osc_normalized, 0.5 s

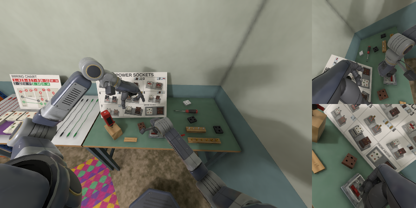R 488 89 67, -1 0 -100, 89 46 -1, 0, tips 22 44 81, 17 47 124, 6 43 74, -10 40 66, -22 39 60. L 473 191 323, 0 0 -100, -64 76 0, 68, tips 15 5 124, 19 -100 125, 5 -55 105, -10 -40 66, -21 -39 60. Base. Camera 114 15 693, 70 12 -70, 17 -99 0

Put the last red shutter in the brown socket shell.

[0.000, 0.000, 0.000, 0.000, 0.000, 0.000, 1.00, 0.000, 0.000, 0.000, 0.000, 0.000, 0.000, 0.000, 0.000, 0.000, 0.000, 0.000, 0.000, 0.000, 0.000, 0.000, 0.000, 0.000, 0.000, 0.000, 0.000, 0.000, -0.46, -0.007, 0.016, -0.006, -0.013, -0.014, -0.007, 0.005, 0.009, -0.082, 0.000, 0.000, 0.000, 0.000, 0.000, 0.000, 0.000, 0.000, 0.000]
